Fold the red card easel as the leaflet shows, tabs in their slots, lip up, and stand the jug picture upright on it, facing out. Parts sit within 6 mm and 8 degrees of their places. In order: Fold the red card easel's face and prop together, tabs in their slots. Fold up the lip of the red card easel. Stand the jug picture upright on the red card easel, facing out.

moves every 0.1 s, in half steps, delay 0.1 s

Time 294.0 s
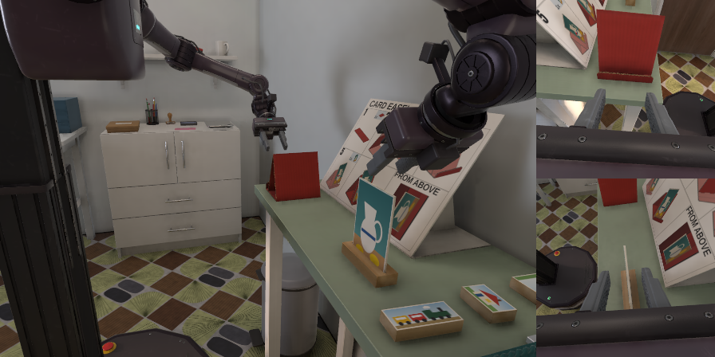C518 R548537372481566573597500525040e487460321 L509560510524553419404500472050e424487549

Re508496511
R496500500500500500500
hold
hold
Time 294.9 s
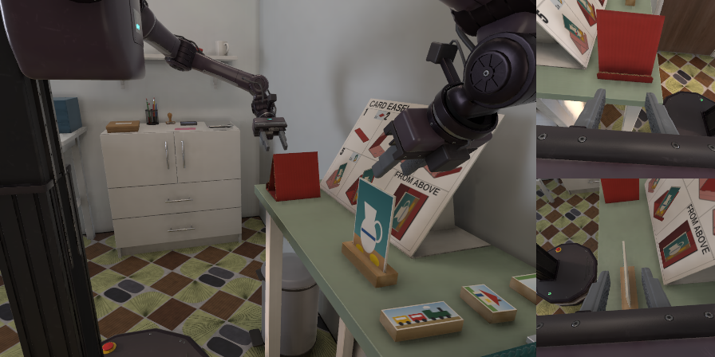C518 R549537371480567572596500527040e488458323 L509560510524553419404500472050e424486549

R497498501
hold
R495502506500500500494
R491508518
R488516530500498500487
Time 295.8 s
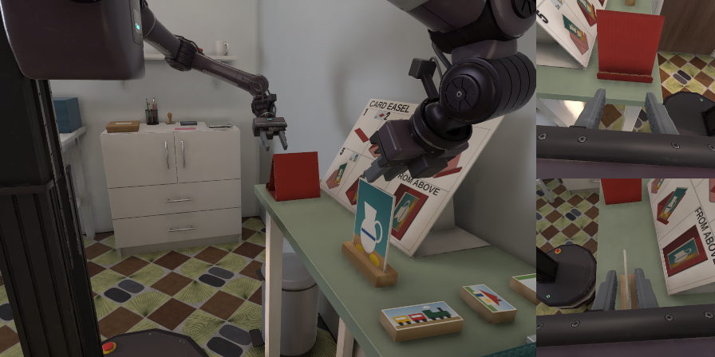C518 R546543379479567571596500528022e488462322 L509560510524553419404500472050e424486549

R495522506
R496518503
hold
hold
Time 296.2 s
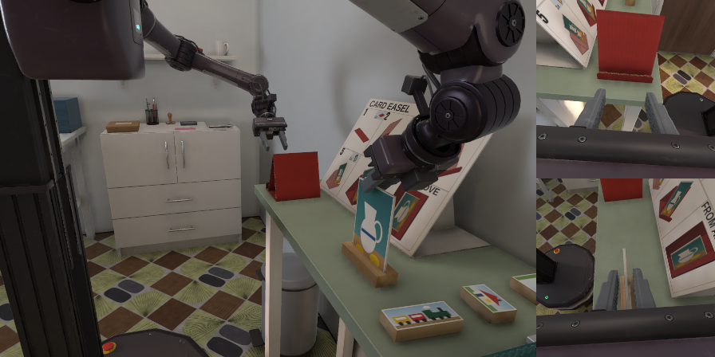C518 R546548381479567571596501528018e489464323 L509560510524553419404500472050e424486549

R497498501501500498482
R497498501
hold
hold
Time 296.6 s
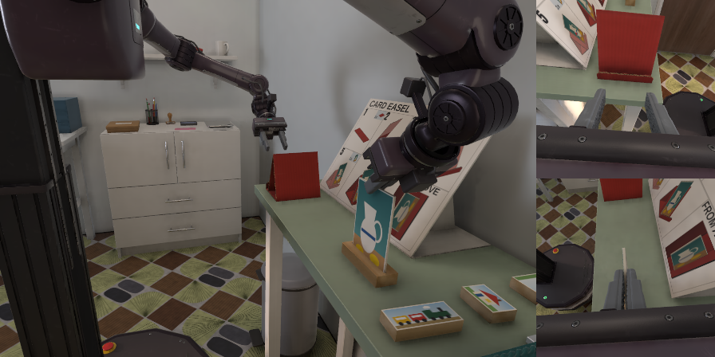C518 R545548381479567572596500528003e488464323 L508559510524553419404500472050e424486549

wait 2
R498474499
R497450501
R495436511500504500500
R491432522500510500500
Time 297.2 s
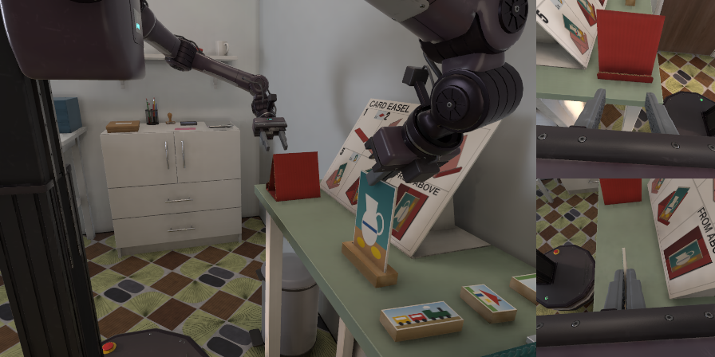C518 R546543381480567572596500528003e487462322 L509560509524553419404500472050e424486549

R485434544500520500500
R480440564500530500500
R480442573500536500500
R479444574502538501500
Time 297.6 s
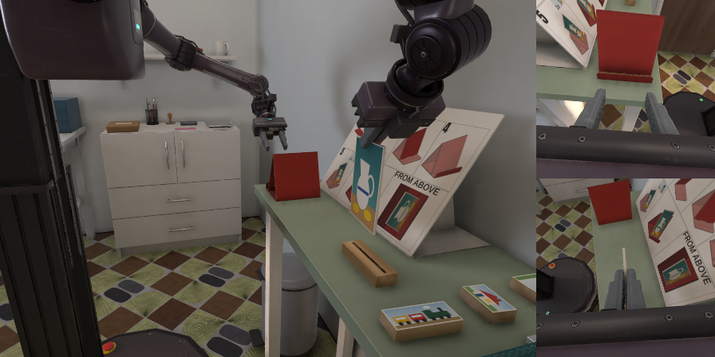C518 R543529390490567573599500513003e478461313 L508560509524553419404500472050e424486549

R480450573502538501500
R481456571502536501500
R483462572504536502500
R481468571503536504500
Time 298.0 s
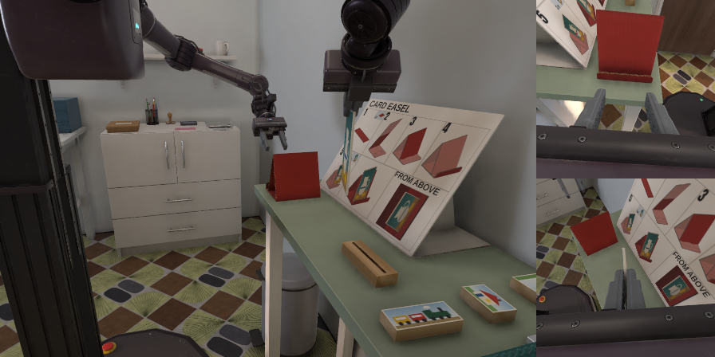C518 R539518406511567573599500484003e471461308 L508559510524553419404500472050e424487549

R479474570503536504500
R482478569505536504500e531494519 Le505500498
R483484565505536504500
R483486565505536504500
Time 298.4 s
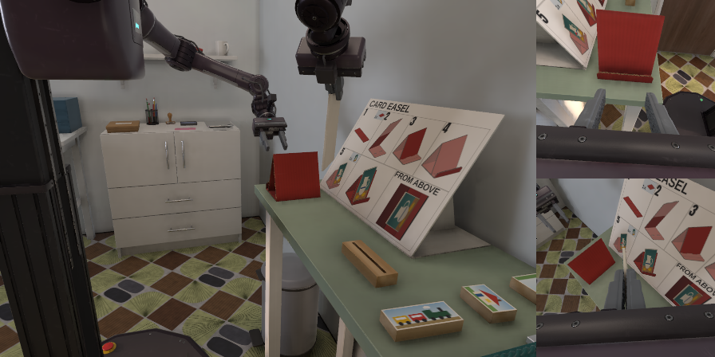C518 R535512422529566569591504458003e474461311 L508560510524553419404500472050e424486549

R482488565505536504500
R483488563505536504500
R483490563504536506500
R482492565504536506500e577482593
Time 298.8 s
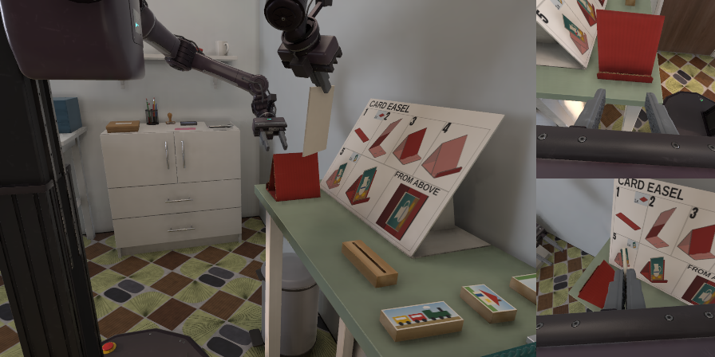C518 R532509437545565561575509435003e486460320 L509560510524553419404500472050e424486549

R482492565504538506500
R480492564505538504500
R479498565508536506500 L498498499
R477508565512534508500
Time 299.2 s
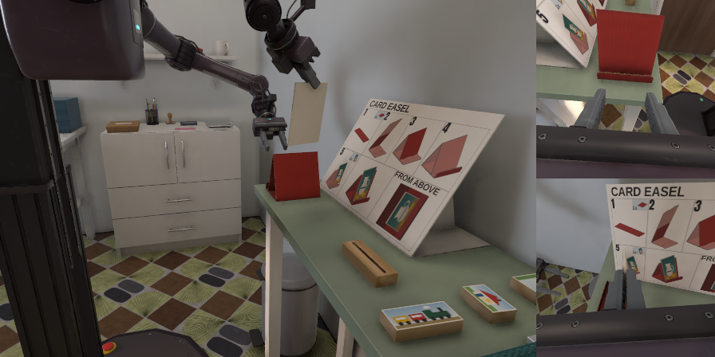C518 R528508452558566549554514417003e502456344 L509560510524553419404500472050e424486549

R475526564516532508500
R474546557517528506500e512516602
R480572537515520505500e504526564
R489590517512510503500e501542521
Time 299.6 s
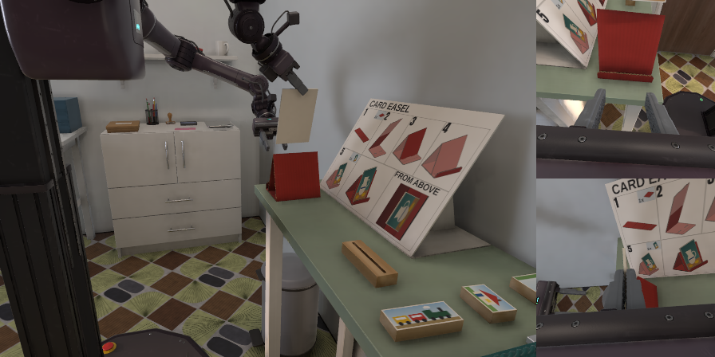C518 R523514466565564541532526409003e507457370 L509560510524553419404500472050e424486549

R495598502509504504500e499546493
R498596495507500504500e498532486
R499578493e500516491
R498552495504500502500e499506497
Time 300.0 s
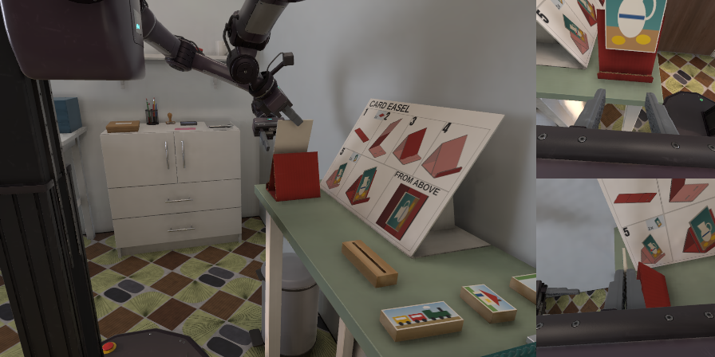C518 R522535469565563542526533409003e507466372 L509560510524553419404500472050e424487549

R497526496
hold
hold
hold
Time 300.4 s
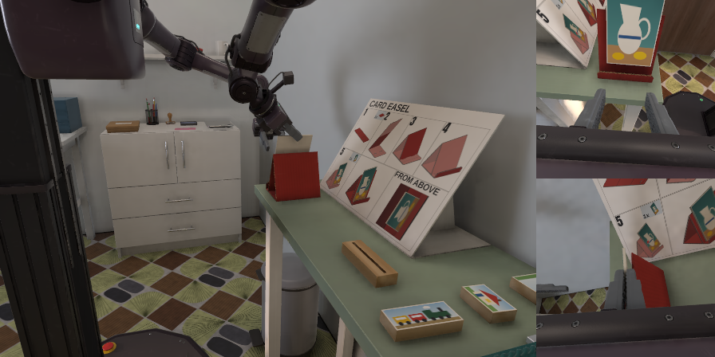C518 R522543469565563543526534410003e507467372 L509560510524553419404500472050e424486549

hold
hold
R498498495
hold
hold
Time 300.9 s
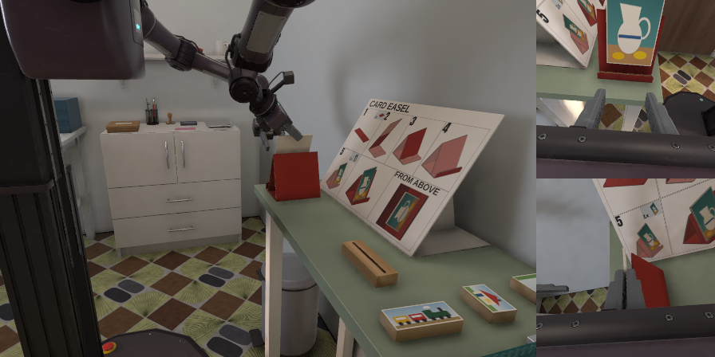C518 R522543468565563543526534410003e507467371 L509560510524553419404500472050e424486549

hold
R501512498501500498500
R504526502
R504528502
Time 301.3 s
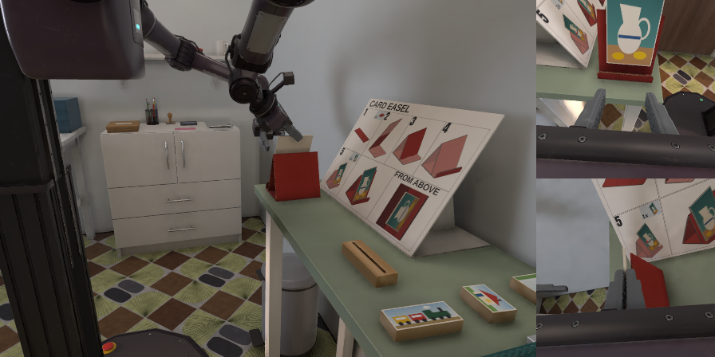C518 R523544468565563543526534410003e507467372 L509560510524553419404500472050e424486549

R502522501
R498518499
R496514498 L497498496
hold
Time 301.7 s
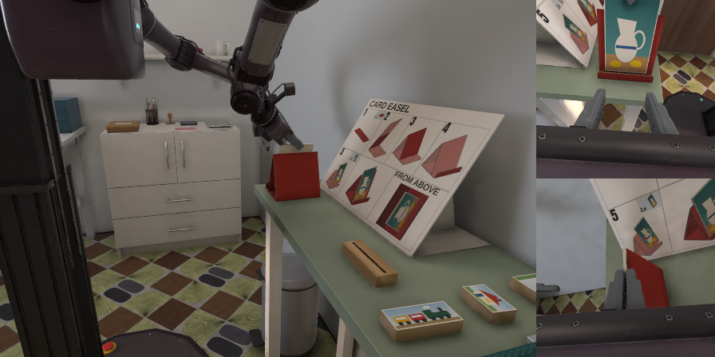C518 R523549469565563543526534410003e507467374 L509560510524553419404500472050e424486549

hold
R499502497500500500515
hold
hold
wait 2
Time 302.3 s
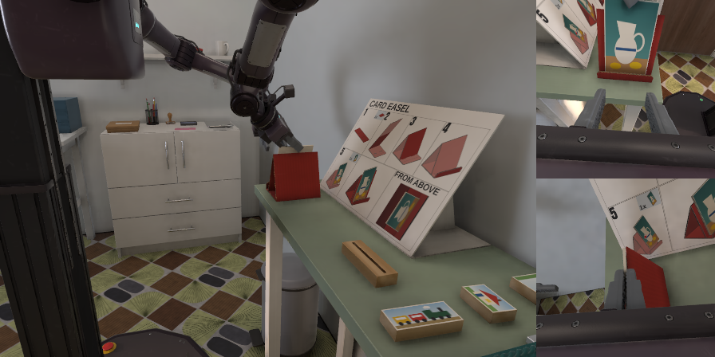C518 R523550469565563543526534410007e507468374 L508560510524553419404500472050e425486549

hold
R495494496501500498505
R492478489
R487464480498500499510
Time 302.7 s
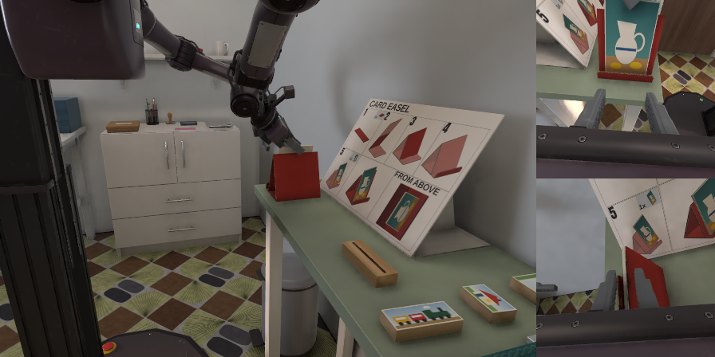C518 R523550469565562543526534410023e507468374 L509560510524553419404500472050e424486549

R487458467495496497500
R486460455489490495514
R488468447481486493500
R492478443476482490514
